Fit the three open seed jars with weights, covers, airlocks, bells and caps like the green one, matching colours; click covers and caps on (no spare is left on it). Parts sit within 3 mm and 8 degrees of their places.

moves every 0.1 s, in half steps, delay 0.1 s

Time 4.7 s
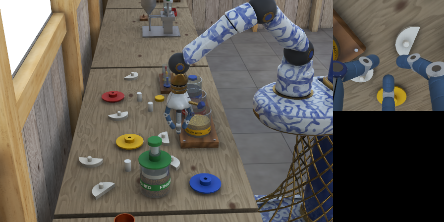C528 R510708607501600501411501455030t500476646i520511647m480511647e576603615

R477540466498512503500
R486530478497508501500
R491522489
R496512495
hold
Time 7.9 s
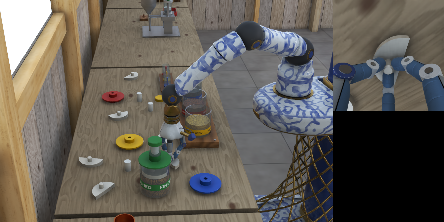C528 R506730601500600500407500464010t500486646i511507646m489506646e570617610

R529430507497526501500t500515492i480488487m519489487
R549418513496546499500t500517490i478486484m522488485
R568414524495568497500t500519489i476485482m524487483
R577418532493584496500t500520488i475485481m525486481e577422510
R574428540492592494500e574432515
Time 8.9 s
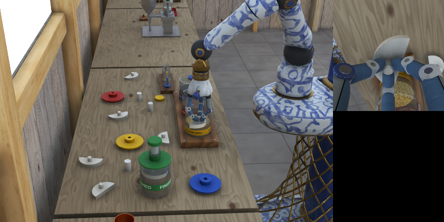C528 R532697617500599489433508573009t500487645i511507646m490506646e597585619

R506476581494592484500e497492512
R497484584494588484500e482500509
R489498582496578485500
R487512570496566488500
R489524550497544491500
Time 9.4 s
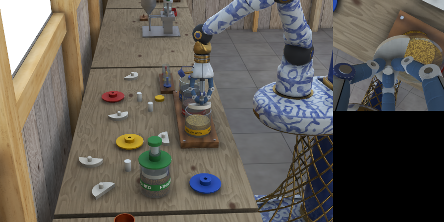C528 R534692640501598480516519597009t500487645i511507646m490506646e592584624

R493530529499524494500
R497520512
hold
R500498500500500500500
hold
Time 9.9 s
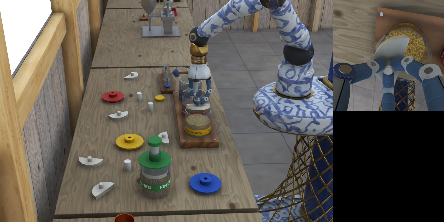C528 R533697645502598479533519593009t500487645i511507646m490506646e587587624

R501500498
R504504498501492503500
R506510499502488504500
R503520499502492504500
R501526498
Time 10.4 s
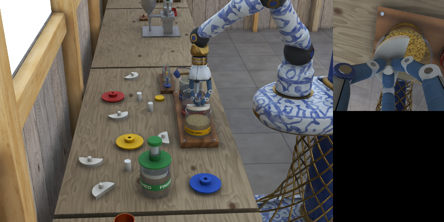C528 R533698645501598480528519594009t500487645i511507646m490506646e588587624

R500530500
R500530500
R502528501
R501526498
R500522500t500520488i475483480e487516491
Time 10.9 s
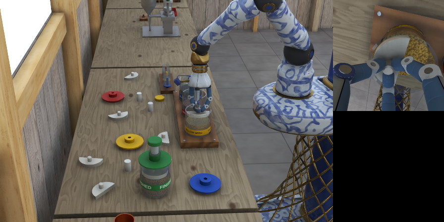C528 R533706645501598480527519594009t500487645i511507646m490506646e583591623

R500518500
R500514500
R502512501
R502510501
R500506500
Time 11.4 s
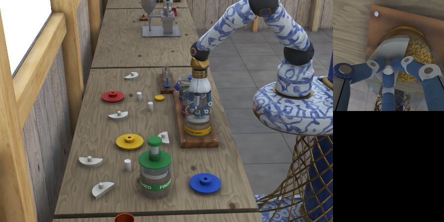C528 R533711644501598480527519594009t500487645i511506646m490506646e580594621

hold
hold
hold
R499500502497500501500t500511495i486491492m514492492
R501502503496500499500t500499500i499500500m501500500
R502502501491500499500i501500500m499500500
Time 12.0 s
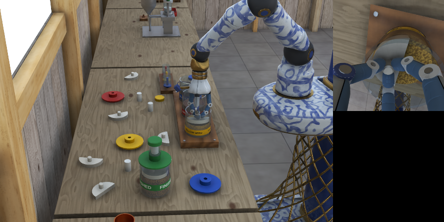C528 R533712644500598480527520594009t500487646i511506646m490506646e580594622

R501500498487500498500t500499500i501501500m499501500
R500500500484500499500t500500499i501501499m499501499
R500500500486500500500
R500500500491500499500
hold
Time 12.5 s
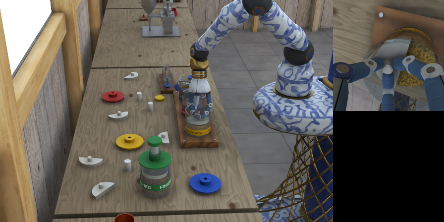C528 R533712644501595468527530591015t500483646i513508646m487507646e575594627

hold
R500498500t500499499i501501500m499501500
R500496500
R499496502
R501496503t500499501i502501501m498501501
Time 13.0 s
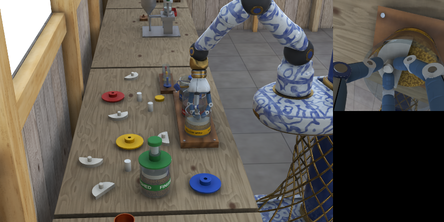C528 R533712644501595468527531591017t500483645i514508646m486508646e576594628

R502492501m498501501
R500488500t500499502m498501501
R500482500t500499501m498501500
R500476500i501500500
R500470500
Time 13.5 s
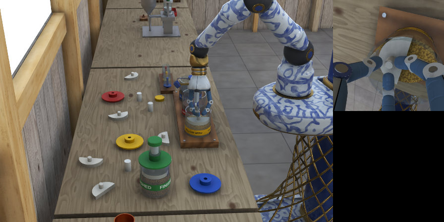C528 R533708644501595468527531591020t500481647i516509647m484509646e577592628

R500472500
R500482500
hold
hold
hold
R500490500t500495500i504503500m496503500
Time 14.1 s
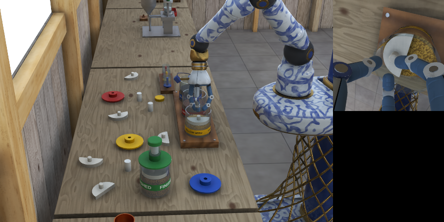C528 R533704644501595468527531591021t500481647i516509647m484509646e580589629

R495480497502498501500
R482474483503492502500
R463476469507486504500i502501500e510506478
R439490450510476507500e497524465
R422504434513470509500e484540456
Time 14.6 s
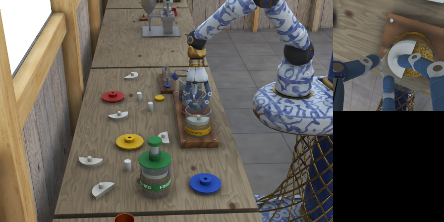C528 R529699641501595470522529593031t500476647i520512647m480512646e583589627

R409518423515466510500e474554452
R404528417517462511500e464568452
R404536417517462511500e458580458
R405542418516462508500e454590465
R408550422514462507500e449600476
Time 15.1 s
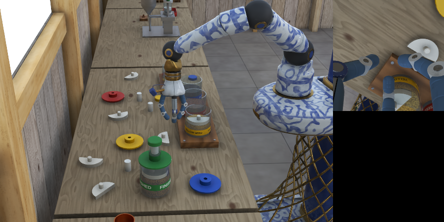C528 R505704622501599486488515598031t500476647i520512647m480512646e575605615

R409556423513464506500
R425556436511470505500
R441556451509476504500
R462548470505484503500
R479538484
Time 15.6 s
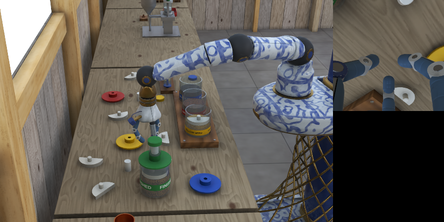C528 R482719604501600500458500591031t500476647i520512647m480512646e559637614

R492522494499498502500
hold
hold
hold
hold
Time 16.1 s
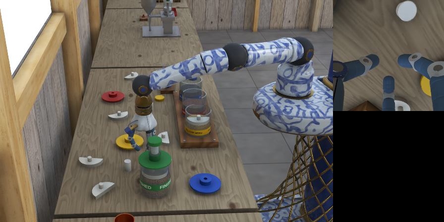C528 R481723602500600500456500590031t500476647i520512647m480512646e558639615

B504502498
B510506494
B517510490
B523513487
B529516484
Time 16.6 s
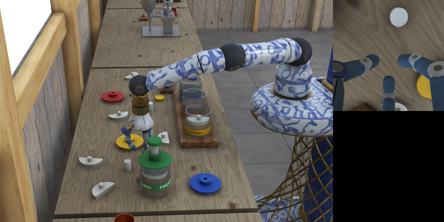C528 R475723602500600500458500591031t500476647i520512647m480512646e551639612

B533518481
B537520478
B539521477
B540522477
B539521478
